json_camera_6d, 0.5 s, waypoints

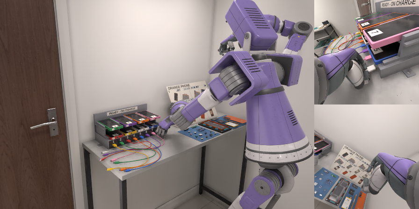R 431 -303 1458, -1 96 27, -63 -22 74, 11, tips 17 28 106, 17 66 108, 6 43 74, -10 40 66. L 26 188 1442, -21 83 51, 76 -19 63, 0, tips 17 -36 106, 19 -56 108, 6 -44 74, -10 -40 66. Base. Camera 1428, 1 -96 -27
{"right": {"position": [0.431, -0.303, 1.458], "rotation": [-0.774, 0.163, -0.612, -0.633, -0.215, 0.743], "gripper": 0.011, "thumb": [0.017, 0.028, 0.106], "index": [0.017, 0.066, 0.108], "middle": [0.006, 0.043, 0.074], "ring": [-0.010, 0.040, 0.066]}, "left": {"position": [0.026, 0.188, 1.442], "rotation": [-0.619, -0.520, 0.589, 0.756, -0.189, 0.627], "gripper": 0.000, "thumb": [0.017, -0.036, 0.106], "index": [0.019, -0.056, 0.108], "middle": [0.006, -0.044, 0.074], "ring": [-0.010, -0.040, 0.066]}, "base": [0.000, 0.000, 0.000]}

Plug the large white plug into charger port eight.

{"right": {"position": [0.431, -0.304, 1.459], "rotation": [-0.774, 0.163, -0.611, -0.633, -0.215, 0.744], "gripper": 0.011, "thumb": [0.017, 0.028, 0.105], "index": [0.017, 0.066, 0.108], "middle": [0.006, 0.043, 0.074], "ring": [-0.010, 0.040, 0.067]}, "left": {"position": [0.016, 0.184, 1.453], "rotation": [-0.710, -0.503, 0.493, 0.657, -0.222, 0.720], "gripper": 0.000, "thumb": [0.018, -0.043, 0.102], "index": [0.020, -0.048, 0.103], "middle": [0.006, -0.044, 0.070], "ring": [-0.010, -0.040, 0.062]}, "base": [0.000, 0.000, 0.000]}
